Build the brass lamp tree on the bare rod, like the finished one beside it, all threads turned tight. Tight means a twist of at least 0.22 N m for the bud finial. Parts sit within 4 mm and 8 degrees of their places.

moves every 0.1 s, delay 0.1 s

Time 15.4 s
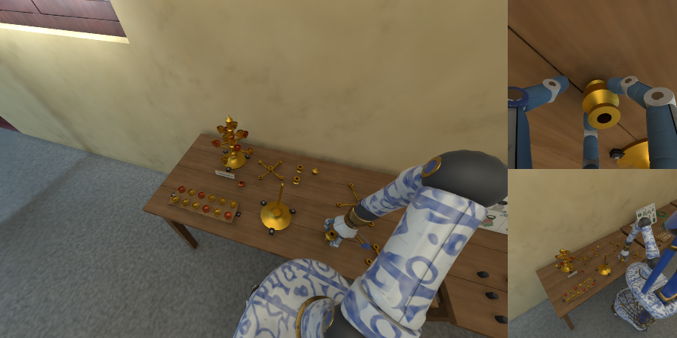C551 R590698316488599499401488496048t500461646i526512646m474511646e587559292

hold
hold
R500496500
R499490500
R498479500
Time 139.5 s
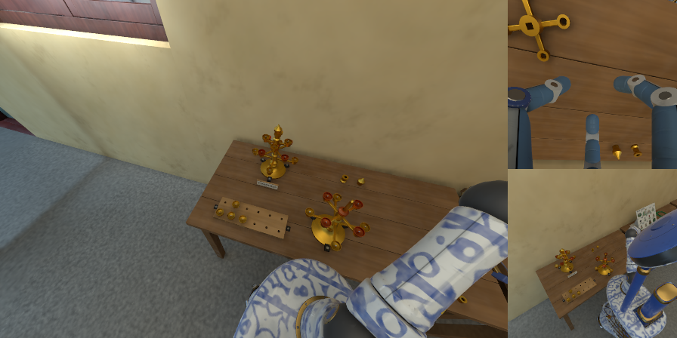C551 R674670289491599506419489558058t500463647i532518647m468518646e608570282

R543523465500508500500
R535522470501505500500
R527521475501503499500
R518519483500502499500
R511518490
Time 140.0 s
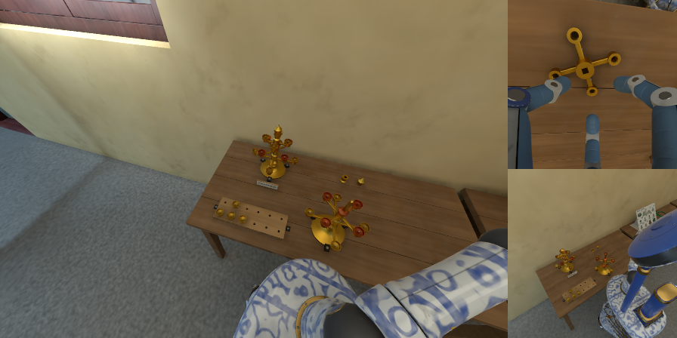C550 R694682272490599508428487568058t500463647i532518647m468518646e624590269

R505515495
R501510499
hold
R500502501
hold
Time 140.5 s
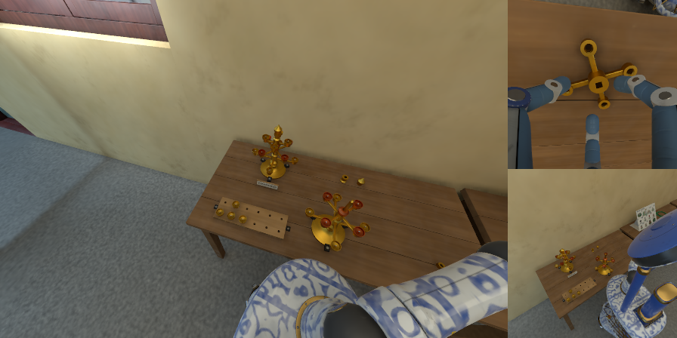C551 R697688269490599508428488568058t500463647i532518647m468518646e627596267

hold
R500505501
R499511501
R498518501
R498522502
R499521502e500512505
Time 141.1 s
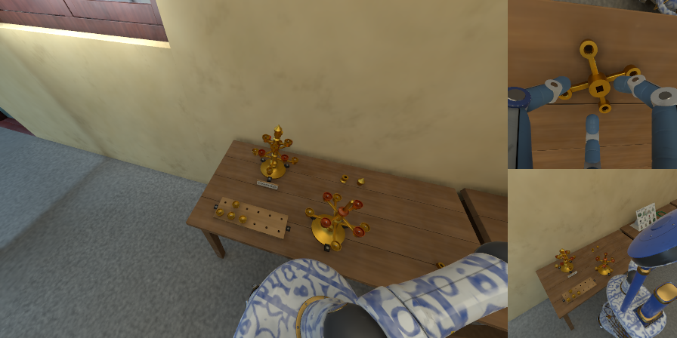C551 R696693269490599508428488568058t500463647i532518647m468518646e628599267

R498518501e500510505
R499512501e499504501
R499508500
hold
hold
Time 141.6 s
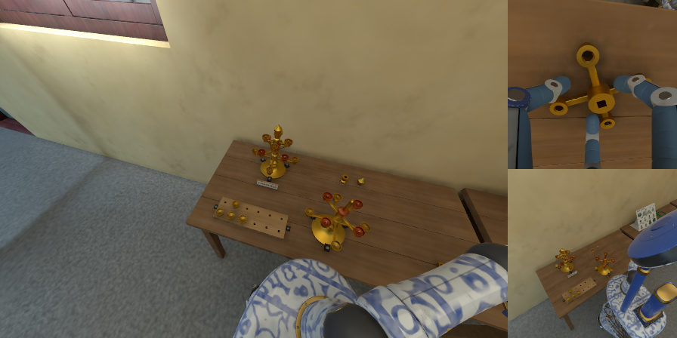C550 R696700270491599508428488568058t500463647i532518647m468518646e628603268

hold
Ri493496502m506496502
Ri488493498m512493498
Ri485492495m515491495
Ri485492494m515491494
Ri486492493m514492494
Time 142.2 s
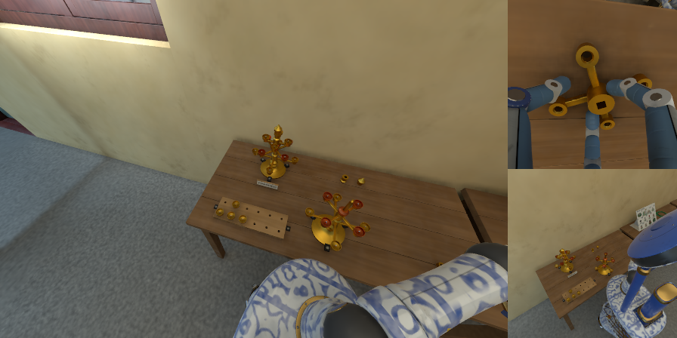C551 R696700270491599508428488568043t500463647i523513646m478513645e628603268

Ri485494493m515494493
Ri485496493
Ri485498494m515498494
Rm514498494
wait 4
R500499500
hold
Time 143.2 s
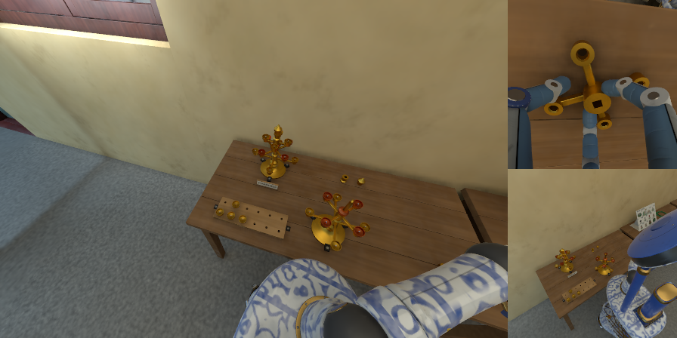C551 R696700270491599508428488568039t500463647i522508644m479508644e628603268

hold
hold
R500495500
R500490500
R497484502
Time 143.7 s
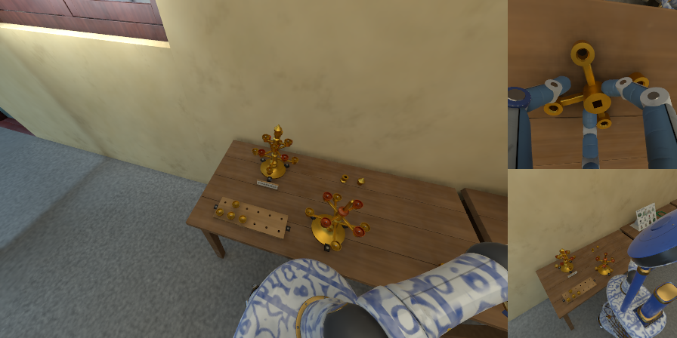C551 R696699270491599508428488568039t500463647i522508644m479508644e628603268

R492477504
R485469507
R478465511500501500500
R471461514500502500500
R466459516500502501500e470453518
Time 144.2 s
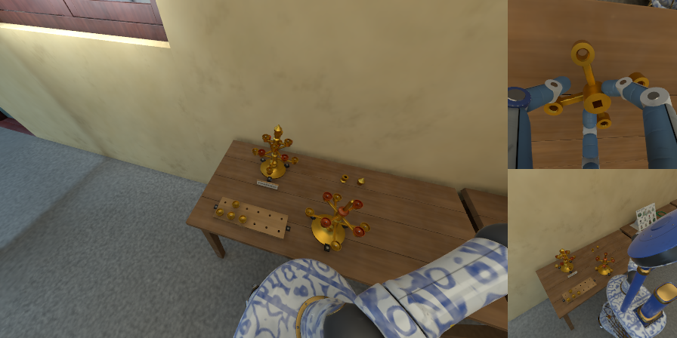C551 R688684274492599508429488569039t500463647i522508644m479508644e622588272

R464459517499503501500
R463461518499504501500
R462462518500504501500
R461462518500504501500
R460463519500504501500
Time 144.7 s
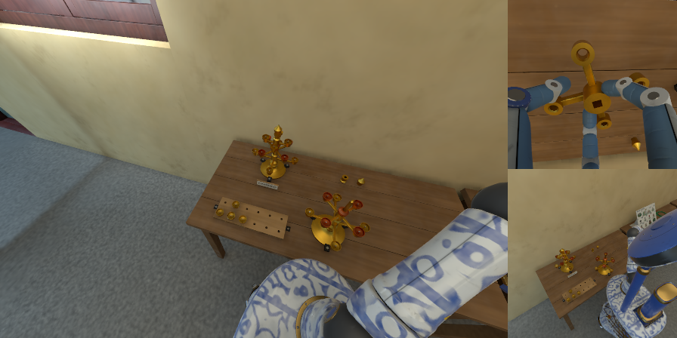C551 R669663284493599509434489574039t500463647i522508644m479508644e604564280

R459465520500505501500
R459466520499505501500e458473499
R458468520499505501500e458475496
R457469521500505501500e460476490
R457470521500505501500
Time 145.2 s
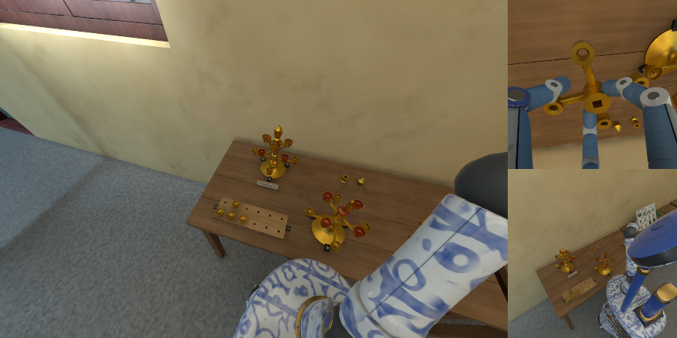C551 R646644295494599509441489580039t500463647i522508644m479508644e581546279

R456472521500505501500
R455473522500505501500
R454474522500505501500
R454476523500504501500
R454479523500503501500
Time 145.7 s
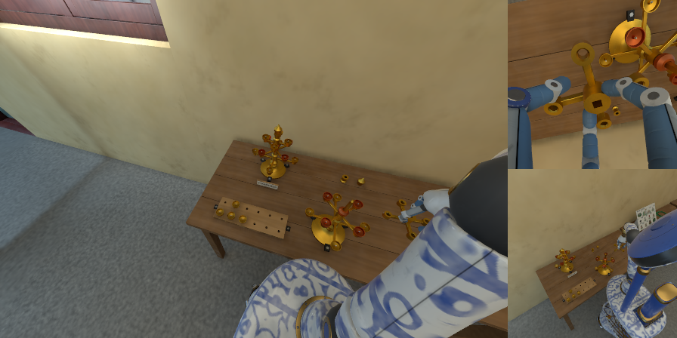C551 R622629308494599510448489585039t500463647i522508644m479508644e562535267

R453481523500503501500
R453485522500503501500
R456489521500502501500
R463495519500501501500
R470501515
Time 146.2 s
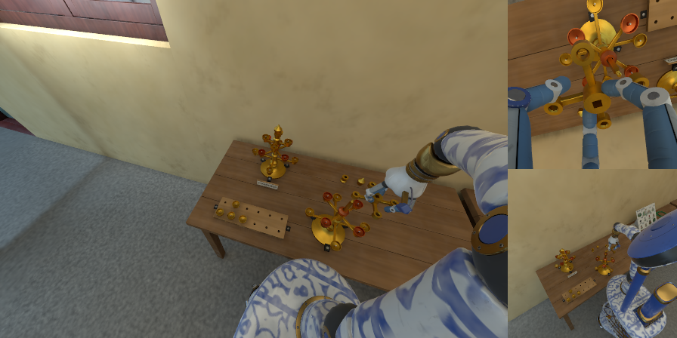C551 R598621320495599510453489587039t500463647i522508644m479508644e554531255

R480506510
R488509506
R494510502
R498508500
R500504500
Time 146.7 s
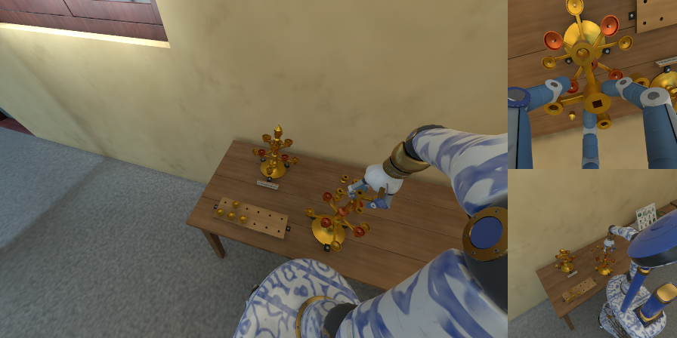C551 R590625324494599510453489587039t500463647i522508644m479508644e553531255

hold
hold
hold
R500503500
R501507500501499500500
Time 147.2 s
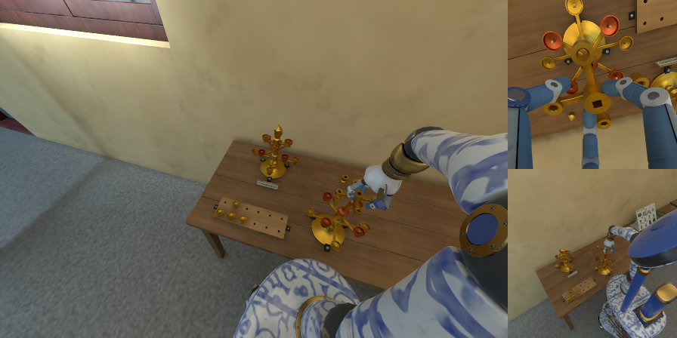C551 R590626324494599510453488587039t500463647i522508644m479508644e553531256

R501509500
R500509500
R499510500
R500512500
R500516500
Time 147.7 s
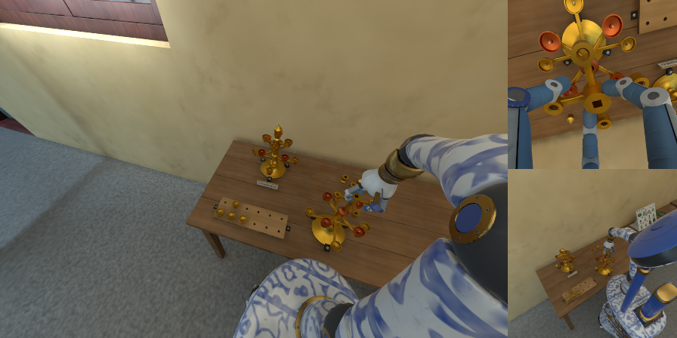C551 R590631325494599511452488587039t500463647i522508644m479508644e553532258

R500520500e497502512
R500522499e496503513
R500522499
R501520500
R501517500
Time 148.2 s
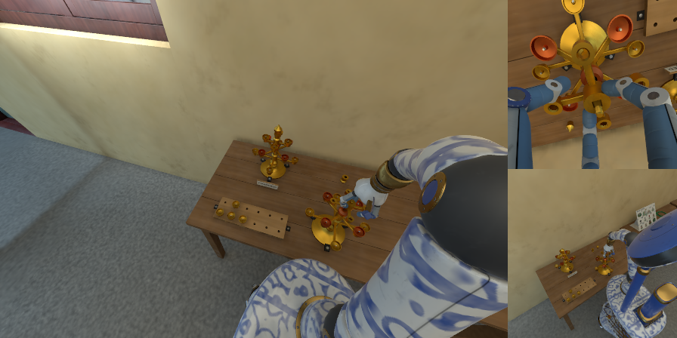C551 R590643324494599511452488587039t500463647i522508644m480507644e552534266

R500514500
R500511500
R500507500
R500504500
hold
